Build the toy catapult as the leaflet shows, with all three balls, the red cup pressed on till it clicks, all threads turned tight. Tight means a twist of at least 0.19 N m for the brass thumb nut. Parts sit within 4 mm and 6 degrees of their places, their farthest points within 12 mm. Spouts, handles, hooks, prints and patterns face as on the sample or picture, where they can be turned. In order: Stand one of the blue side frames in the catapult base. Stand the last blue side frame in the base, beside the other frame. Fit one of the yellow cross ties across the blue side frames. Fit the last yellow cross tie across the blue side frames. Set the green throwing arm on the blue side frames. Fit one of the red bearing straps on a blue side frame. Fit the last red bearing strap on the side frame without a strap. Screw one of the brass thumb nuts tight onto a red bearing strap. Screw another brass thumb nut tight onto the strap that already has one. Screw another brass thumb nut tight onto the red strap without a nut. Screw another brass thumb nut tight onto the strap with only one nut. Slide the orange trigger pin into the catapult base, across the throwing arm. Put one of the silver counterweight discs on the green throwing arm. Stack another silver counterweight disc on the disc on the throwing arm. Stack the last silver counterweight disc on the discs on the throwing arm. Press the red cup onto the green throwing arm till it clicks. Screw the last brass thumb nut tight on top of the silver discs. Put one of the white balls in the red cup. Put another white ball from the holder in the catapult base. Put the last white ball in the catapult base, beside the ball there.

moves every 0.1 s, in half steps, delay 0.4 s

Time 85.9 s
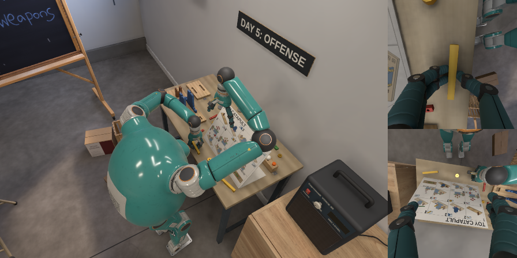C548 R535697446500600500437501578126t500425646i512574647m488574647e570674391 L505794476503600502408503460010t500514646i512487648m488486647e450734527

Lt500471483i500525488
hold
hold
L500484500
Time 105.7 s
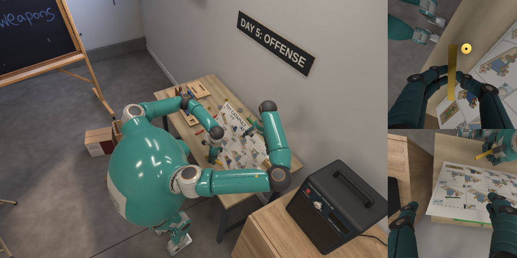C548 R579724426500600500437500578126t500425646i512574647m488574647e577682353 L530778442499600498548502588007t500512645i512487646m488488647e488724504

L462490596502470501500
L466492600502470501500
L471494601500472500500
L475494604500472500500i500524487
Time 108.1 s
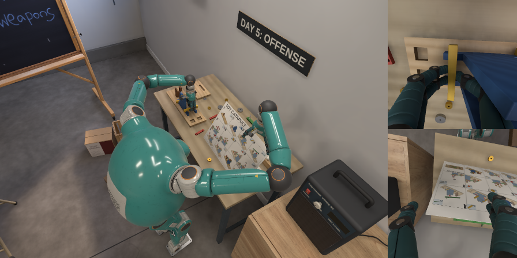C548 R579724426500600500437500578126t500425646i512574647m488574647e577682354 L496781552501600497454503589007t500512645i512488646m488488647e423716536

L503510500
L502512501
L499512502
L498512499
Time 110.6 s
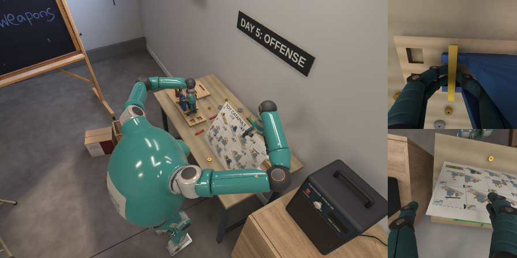C548 R579724426500600500437500578126t500425646i512574647m488574647e577682354 L497787552501600500454501589007t500512645i512488646m488488646e424718535

Le503486503
Le507470504
Le509464502
Le512462502
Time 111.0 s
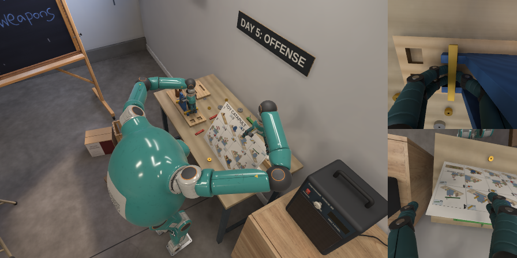C548 R579724426500600500437500578126t500425646i512574647m488574647e577682354 L497787552501600500454501589007t500512645i512488646m488488646e424719536

Le512464502
Le513466500
Le514466499
Le514466499
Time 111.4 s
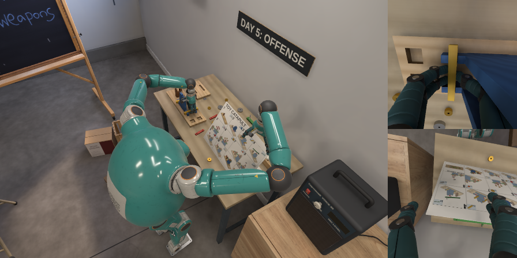C548 R579724426500600500437500578126t500425646i512574647m488574647e577682354 L497787552501600500454501589007t500512645i512488646m488488646e425713536

Le517468498
Le518468497
Le519468495
Le522470495
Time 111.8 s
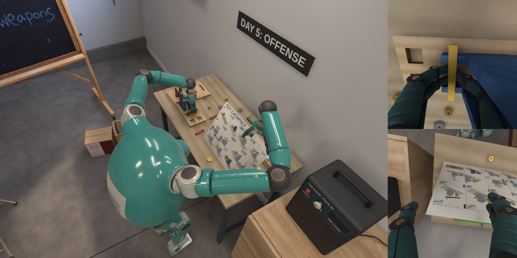C548 R579724426500600500437500578126t500425646i512574647m488574647e577682353 L497787552501600500454501589007t500512645i512488646m488488646e428705536

Le518478497
hold
hold
hold
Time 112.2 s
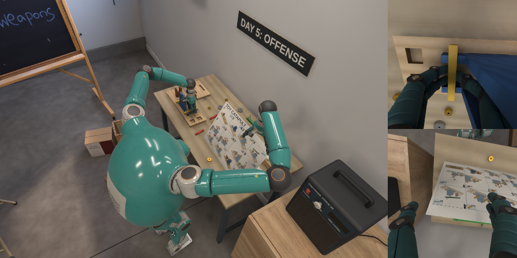C548 R579724426500600500437500578126t500425646i512574647m488574647e577682353 L497787552501600500454501589007t500512645i512488646m488488646e431697535

hold
Lt500473485i500523489m500524488
Lt500486494i500511495m500512495
L500508500t500501500i500500501m500500501
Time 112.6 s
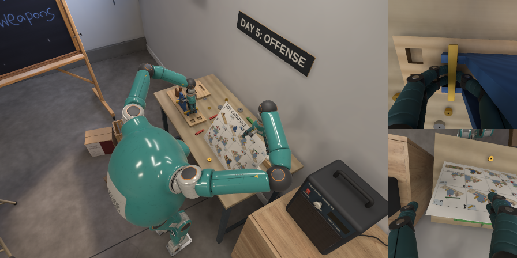C548 R579724426500600500437500578126t500425646i512574647m488574647e577682354 L497787552501600500455501589007t500512645i512488646m488488646e433694535

Lt500502500i500499500m500499500
L500504500t500502500i500497500m500497500
L498490499t500503499i500496499m500496499
L500472497t500503500
L505456491i500499500m500497500
L510448482i500499500
L517454467t500501500i500499500
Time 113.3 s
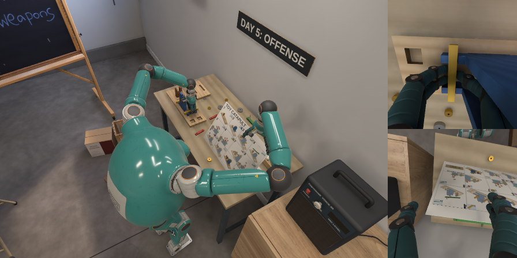C548 R579724426500600500437500578126t500425646i512574647m488574647e577682354 L497787552501600499455501589013t500516645i512485646m488485647e433694535

L523462460t500501500i500499501
L527454473t500501500m500499500
L529446496
L537462518
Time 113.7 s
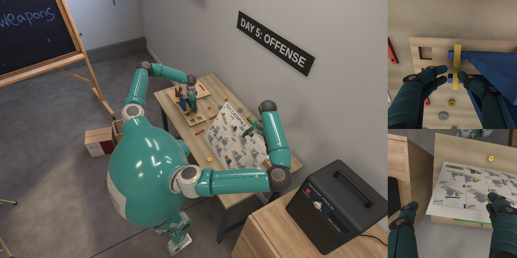C548 R579724426500600500437500578126t500425646i512574647m488574647e577682353 L498778549501600500454501589018t500518645i512483646m488482646e431690534

L547488534e552504494
L550518540
L550536540
L535538530
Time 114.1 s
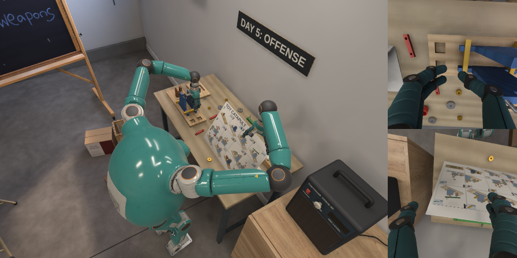C548 R579724426500600500437500578126t500425646i512574647m488574647e577682354 L504767545501600500454501589020t500519645i512482647m488482646e433686533

L525524521
L512512510
hold
hold
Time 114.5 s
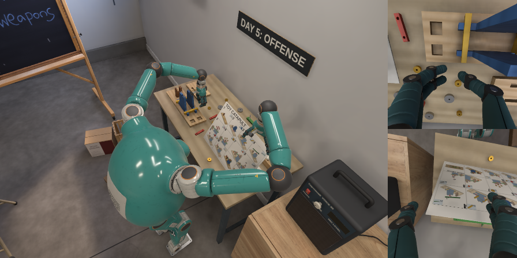C548 R579724426500600500437500578126t500425646i512574647m488574647e577682354 L515772553500600499454501589020t500519645i512482647m488482646e445690532

hold
hold
B501501494
B502502484
B504503473
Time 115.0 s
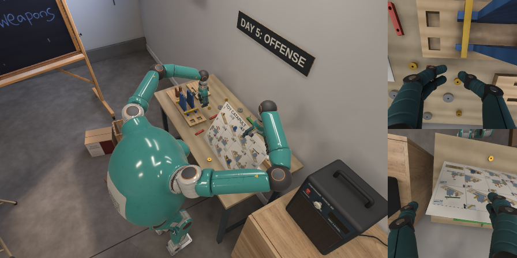C548 R579724426500600500437500578126t500425646i512574647m488574647e577682354 L517774555501600499454501589020t500519645i512482647m488482646e450693532

B505505462
B507506453
B508507444
B509508436
B510509430
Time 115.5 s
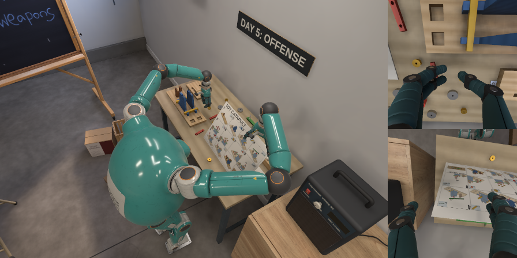C548 R580724422500600500441500581126t500425646i512574647m488574647e575682349 L524774553501600499458501591020t500519645i512482647m488482646e455693533

B511510425
B511510422
B512510421
B512509421
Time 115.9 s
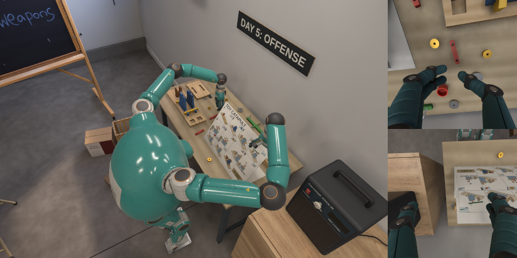C548 R583724405500600500455500589126t500425646i512574647m488574647e565682335 L549774544501600499474501597020t500519645i512482647m488482646e478693535

B511509423
B510509428
B510509433
B509508440
